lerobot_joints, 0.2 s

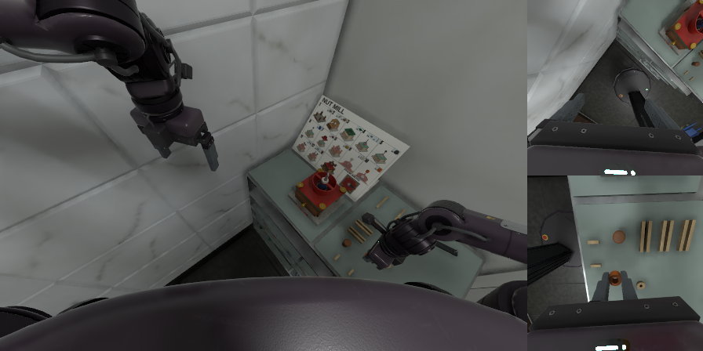R joints 70 95 -110 129 -55 -22 78, 241 -357 104, 0 1 -100, 62 -78 0, 20. L joints 150 35 -124 120 -71 43 148, 394 148 441, 0 0 -100, -34 -94 0, 110. Torso joints 884. Base. Camera 125 -5 745, 58 -2 -82, -4 -100 0
{"right_j1.pos": 69.6, "right_j2.pos": 95.1, "right_j3.pos": -110.3, "right_j4.pos": 128.7, "right_j5.pos": -54.8, "right_j6.pos": -22.3, "right_j7.pos": 77.6, "right_grip.pos": 18, "left_j1.pos": 150.0, "left_j2.pos": 35.0, "left_j3.pos": -124.1, "left_j4.pos": 120.0, "left_j5.pos": -70.9, "left_j6.pos": 42.9, "left_j7.pos": 147.6, "left_grip.pos": 100, "t1.pos": 884.1, "forward.pos": 0.0, "left.pos": 0.0, "turn_left.pos": 0.0}

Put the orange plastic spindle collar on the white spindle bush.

{"right_j1.pos": 74.4, "right_j2.pos": 87.3, "right_j3.pos": -103.2, "right_j4.pos": 127.7, "right_j5.pos": -66.9, "right_j6.pos": -17.9, "right_j7.pos": 87.5, "right_grip.pos": 0, "left_j1.pos": 150.1, "left_j2.pos": 35.1, "left_j3.pos": -124.0, "left_j4.pos": 120.2, "left_j5.pos": -71.0, "left_j6.pos": 42.9, "left_j7.pos": 147.7, "left_grip.pos": 100, "t1.pos": 884.1, "forward.pos": -0.1, "left.pos": -0.1, "turn_left.pos": 0.0}
